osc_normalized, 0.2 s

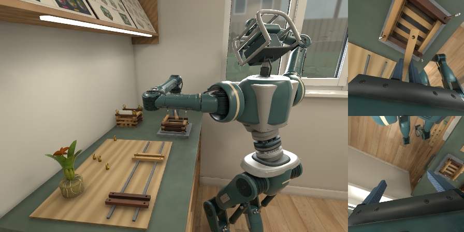R 302 -182 458, 0 0 -100, 0 100 0, 110. L 435 248 159, 0 1 -100, -37 -93 0, 15. Base. Camera -574 776 550, 84 -43 -34, -46 -89 -2

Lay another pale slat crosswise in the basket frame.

[0.000, 0.000, 0.000, 0.000, 0.000, 0.000, -1.00, 0.158, -0.198, 0.002, 0.001, 0.000, -0.215, 1.00, 0.000, 0.000, 0.000]
